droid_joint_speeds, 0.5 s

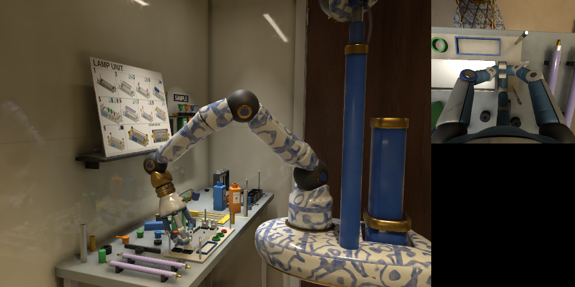R joints -50 44 -33 94 33 75 -59, 408 227 46, -41 1 -91, 43 88 -18, 7, tips 0 -13 145, 10 5 145, -9 5 145. Torso joints 527. Base. Camera -36 1140 430, 35 -93 -8, -94 -35 0

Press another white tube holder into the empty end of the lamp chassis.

[0.00, -0.01, 0.00, 0.00, 0.00, 0.00, 0.00, 1.00, 0.000, 0.004, 0.000, 0.002, 0.000, 0.002, -0.002, 0.002, 0.002, 0.000, 0.000, 0.000, 0.000]
